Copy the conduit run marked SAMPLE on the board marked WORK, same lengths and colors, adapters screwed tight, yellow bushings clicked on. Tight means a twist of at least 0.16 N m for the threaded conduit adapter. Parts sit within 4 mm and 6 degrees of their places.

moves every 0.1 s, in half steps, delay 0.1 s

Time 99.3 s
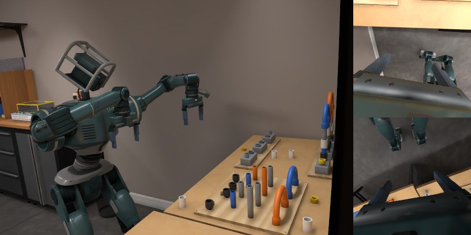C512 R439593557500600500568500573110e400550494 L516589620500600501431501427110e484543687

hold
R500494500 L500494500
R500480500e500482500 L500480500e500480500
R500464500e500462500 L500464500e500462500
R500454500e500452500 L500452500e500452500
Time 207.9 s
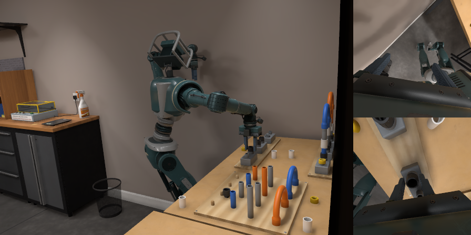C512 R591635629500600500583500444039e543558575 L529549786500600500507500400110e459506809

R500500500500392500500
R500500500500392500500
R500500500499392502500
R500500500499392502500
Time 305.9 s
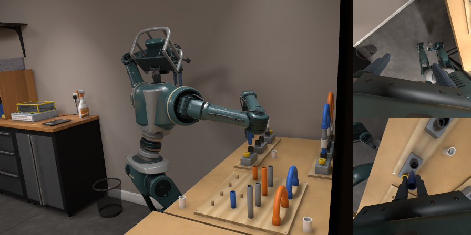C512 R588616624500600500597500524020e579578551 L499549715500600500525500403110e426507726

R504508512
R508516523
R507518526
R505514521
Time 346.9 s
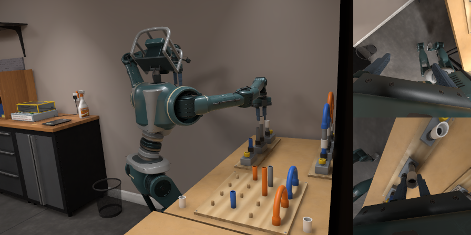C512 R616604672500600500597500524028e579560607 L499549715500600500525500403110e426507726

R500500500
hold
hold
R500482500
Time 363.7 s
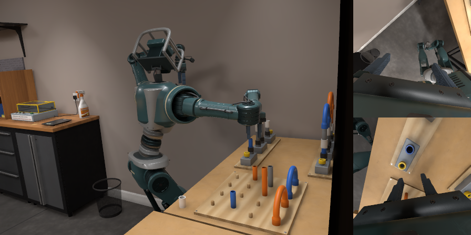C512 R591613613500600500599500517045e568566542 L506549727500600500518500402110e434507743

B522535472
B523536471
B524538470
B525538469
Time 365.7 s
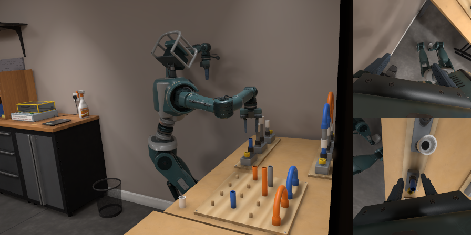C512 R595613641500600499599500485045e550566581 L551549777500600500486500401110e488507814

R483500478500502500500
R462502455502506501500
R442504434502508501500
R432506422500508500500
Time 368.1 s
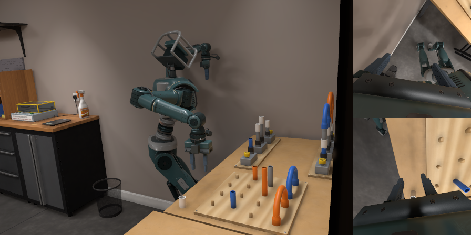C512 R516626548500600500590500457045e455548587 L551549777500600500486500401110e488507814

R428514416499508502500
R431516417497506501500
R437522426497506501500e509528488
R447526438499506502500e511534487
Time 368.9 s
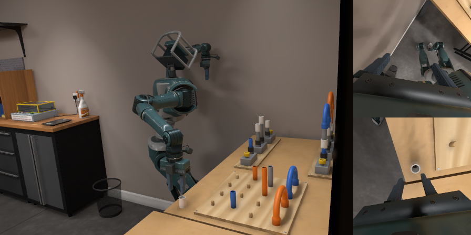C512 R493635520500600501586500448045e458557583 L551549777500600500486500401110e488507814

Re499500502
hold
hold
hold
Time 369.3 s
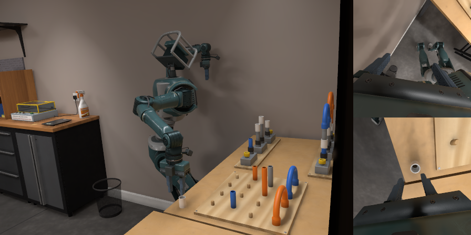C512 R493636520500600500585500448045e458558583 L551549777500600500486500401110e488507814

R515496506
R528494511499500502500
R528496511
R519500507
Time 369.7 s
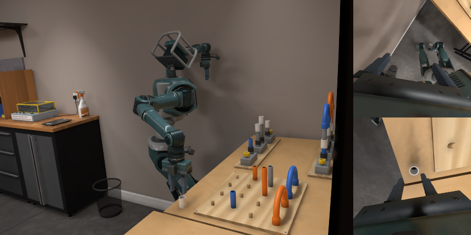C512 R495635521500600500585500448045e459557583 L551549777500600500486500401110e488507814

R509502504
hold
hold
hold
R500520500499500497500
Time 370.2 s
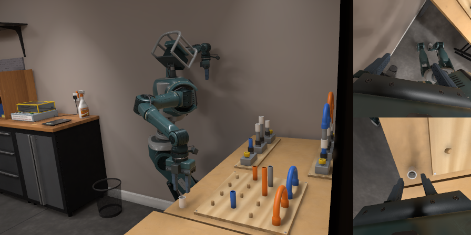C512 R498635522499600500585501448045e459556583 L551549777500600500486500401110e488507814

R498540499
R499550497
R501548498
R500536500
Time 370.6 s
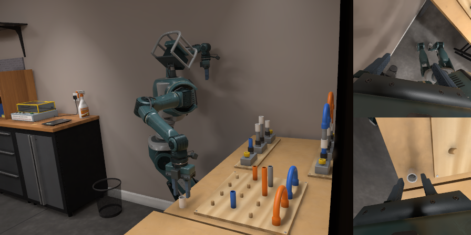C512 R498642522500600500585499448045e460559582 L551549777500600500486500401110e488507814

R502524501
R500512500
R500504500
hold
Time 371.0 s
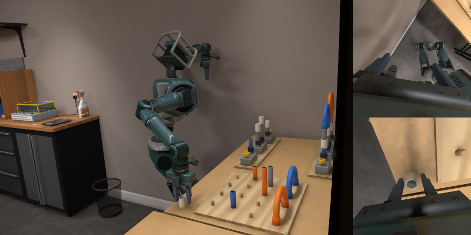C512 R498648522500600500585499448045e461562581 L551549777500600500486500401110e488507814

hold
R500500500500500500460
R500500500500500500460
R500500500500500500460
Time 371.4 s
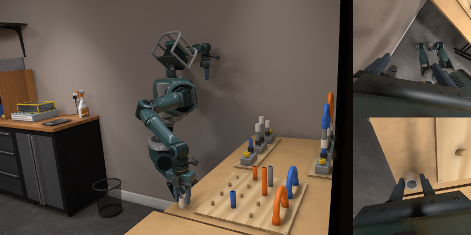C512 R498648522500600499585499448035e461562581 L551549777500600500486500401110e488507814

hold
hold
hold
R500496500
R504474506
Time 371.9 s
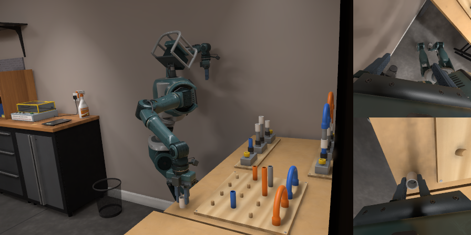C512 R498648522500600499585499448027e461562581 L551549777500600500486500401110e488507814

R511452515502500501500e487476510
R532446538e484468513
R554452560e487466512
R565462575e489466511
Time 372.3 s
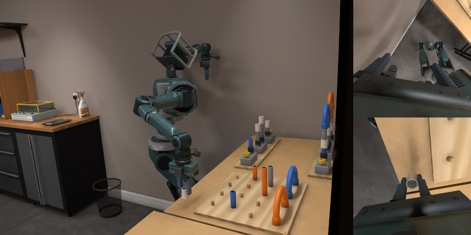C512 R502639528500600500585500448027e459557583 L551549777500600500486500401110e488507814

R568470578e495472507
R570474579e499478504
R570472579
R569472581
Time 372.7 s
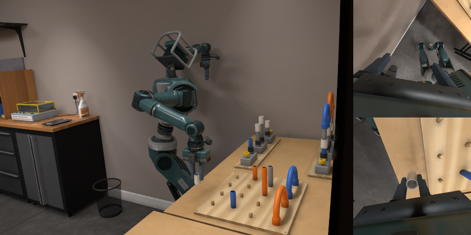C512 R517632544500600500585500448027e458551584 L551549777500600500486500401110e488507814

R569472581
R570474579501500498500e520494486
R570474579e529500481
R570472579e535502477
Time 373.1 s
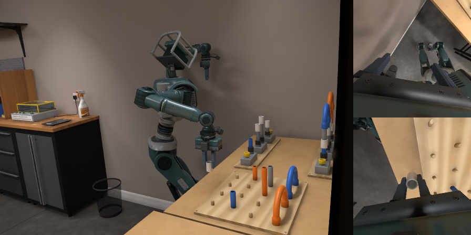C512 R531626561500600500585500448027e461548582 L551549777500600500486500401110e488507814

R569472581e542502474
R569474581e550506470
R569474581e560510467
R570472579e569512467
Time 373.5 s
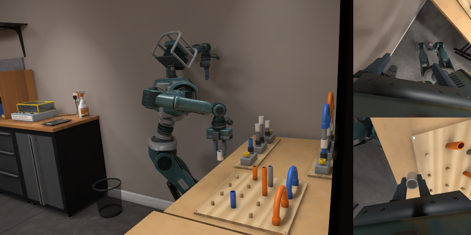C512 R545620578500600500585500448027e470548577 L551549777500600500486500401110e488507814

R570472579e577514468
R568474580e589522470
R569474581
R570472579
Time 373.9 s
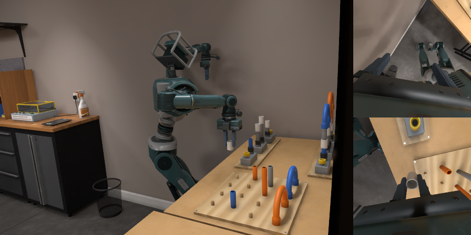C512 R560614595500600500585500448027e486552570 L551549777500600500486500401110e488507814

R569474581
R569474581
R568476578
R564482572
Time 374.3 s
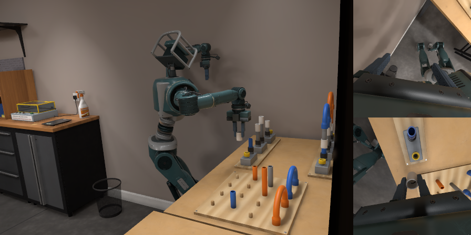C512 R574608612500600500586500448027e510557567 L551549777500600500486500401110e488506814

R554492564
R536506544
R520514525
R508512507
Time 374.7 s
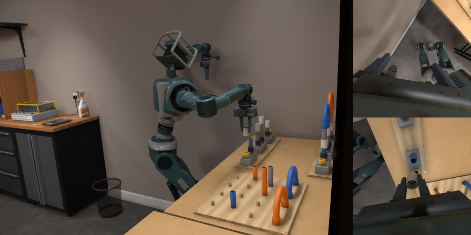C512 R584608624499600500586501448027e530561571 L551549777500600500486500401110e488506814

R501506503
R500502500
hold
hold
R513510511
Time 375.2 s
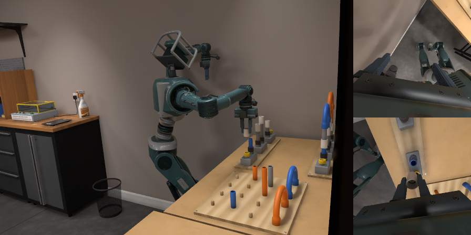C512 R584609624500600500586500448027e531562571 L551549777500600500486500401110e488506814

R526518521
R530520522
R525516518
R515512512
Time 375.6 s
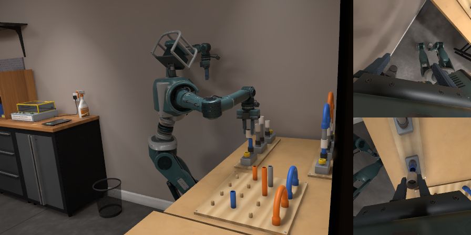C512 R589612628499600500586501448027e536564573 L551549777500600500486500401110e488506814

R508510507
R503516503
R500520500
R498514499
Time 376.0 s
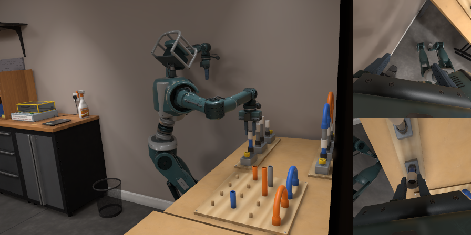C512 R591614629500600500586501448027e539565575 L551549777500600500486500401110e488506814

hold
R500500500
hold
R500502500
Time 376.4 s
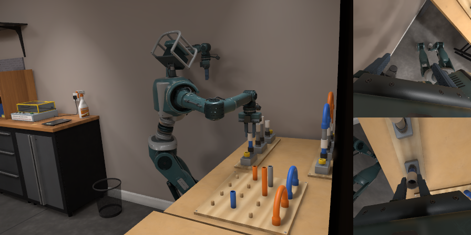C512 R591616629500600501586500448027e539566575 L551549777500600500486500401110e488506814

R500510500
R500518500
R500518500
R500512500
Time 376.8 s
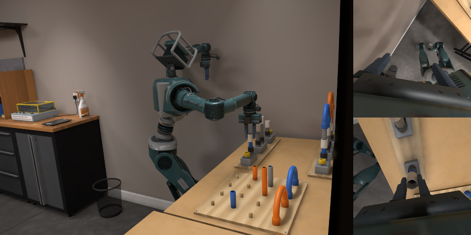C512 R591618629500600500586501448027e539566575 L551549777500600500486500401110e488506814

R500508500
hold
R500508500500500500500
hold
R500500500
hold
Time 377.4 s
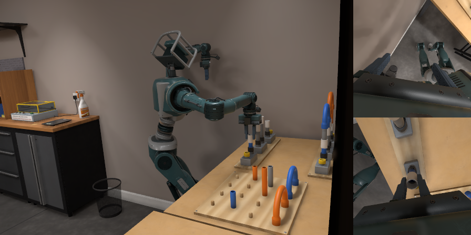C512 R591619629500600500585500448027e539566575 L551549777500600500486500401110e488506814

hold
hold
R501500498500500500511
hold
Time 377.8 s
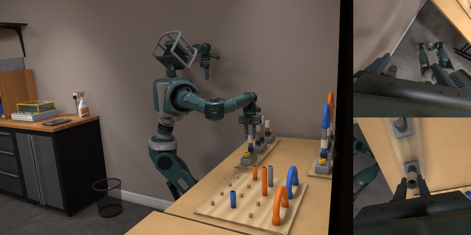C512 R591619629500600500586500448027e539566575 L551549777500600500486500401110e488506814

hold
hold
hold
R500482500
R498458499
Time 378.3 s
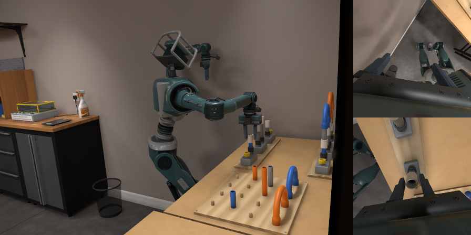C512 R591619629500600500586500448038e538566574 L551549777500600500486500401110e488506814

R488452470
R475462432
R463482406
R458500398
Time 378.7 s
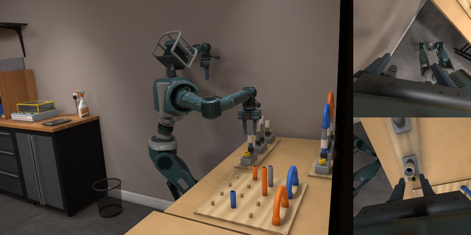C512 R588611623500600500586500448038e532563572 L551549777500600500486500401110e488506814

R459510396
R460512394
R460512394
R460512394
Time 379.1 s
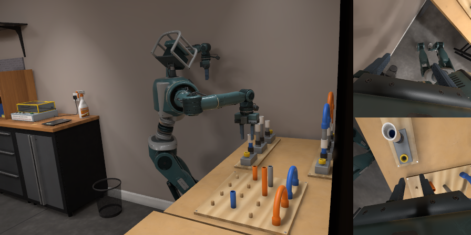C512 R580612601500600501586500448038e512557567 L551549777500600500486500401110e488506814

R459512396e432482504
R459512396e438488506
R459512396
R459512396497500501500
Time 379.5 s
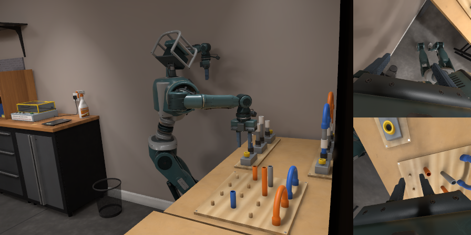C512 R572614579501600501586500448038e497552568 L551549777500600500486500401110e488506814

R459512396
R459512396
R460512394e481502504
R460512394
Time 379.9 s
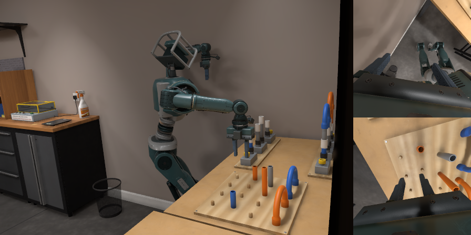C512 R563617557500600500586500448038e490549570 L551549777500600500486500401110e488506814

R461512397
R459512396
R461512397499500502500
R460514399
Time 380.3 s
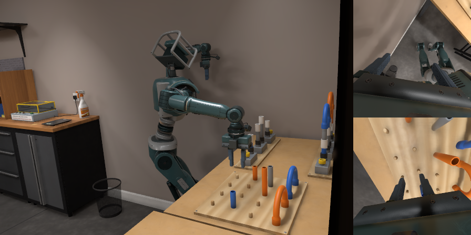C512 R555620534500600500585500448038e489550569 L551549777500600500486500401110e488506814

R463520406
R467524419
R479526443
R489524468
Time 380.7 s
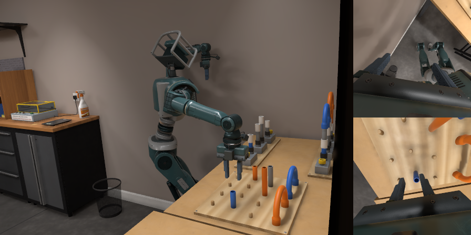C512 R547624515500600500585500448038e496553568 L551549777500600500486500401110e488506814

R496518488
hold
R502502501
hold
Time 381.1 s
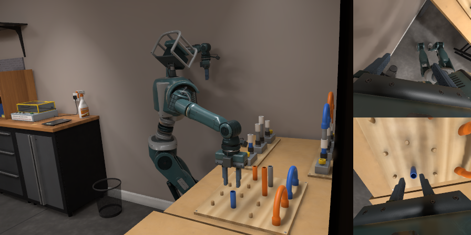C512 R546627510500600500585500448038e500555567 L551549777500600500486500401110e488506814

hold
R500500500
hold
R500504496
R500510494
R502514494
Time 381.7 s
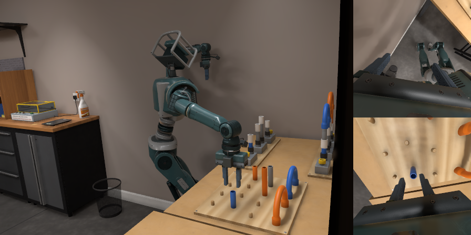C512 R546628510500600500585500448038e500555567 L551549777500600500486500401110e488506814

R501518496
R501526496
R500538500
R500542500
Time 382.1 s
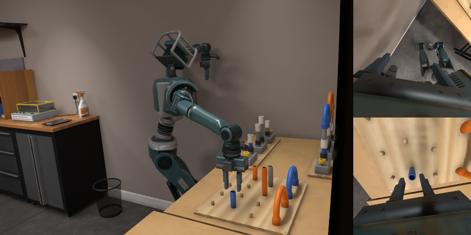C512 R546632509500600500585500448038e503556567 L551549777500600500486500401110e488506814

R498538499
R500528500
R500518500
R500508500
